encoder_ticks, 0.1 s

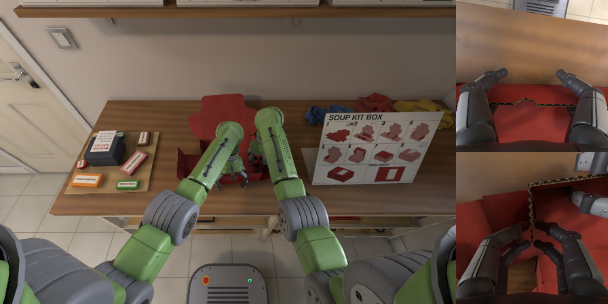R joints -8 1 57 43 44 -125 -39, 546 -130 44, 1 1 -100, -1 100 1, 8, tips 18 -11 146, 18 12 146, -18 10 146, -18 -10 146. L joints -25 1 69 20 50 -124 -14, 456 -11 22, -21 -2 -98, -11 99 0, 79, tips 19 47 147, 18 -47 147, -18 -47 147, -18 49 147. Torso joints 774. Base. Head 0 55. Camera 99 0 750, 57 0 -82, 0 -100 0
1958,2057,2698,2534,2550,631,1604,8,18,-11,146,18,12,146,-18,10,146,-18,-10,146,1763,2056,2828,2277,2618,632,1883,79,19,47,147,18,-47,147,-18,-47,147,-18,49,147,774,0,0,2048,2048,2674

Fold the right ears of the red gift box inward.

1958,2068,2746,2509,2587,573,1641,6,18,-8,147,18,9,147,-18,7,147,-18,-7,147,1770,2075,2796,2267,2621,645,1867,79,19,48,146,18,-48,147,-18,-50,148,-18,43,149,773,0,0,2048,2048,2674
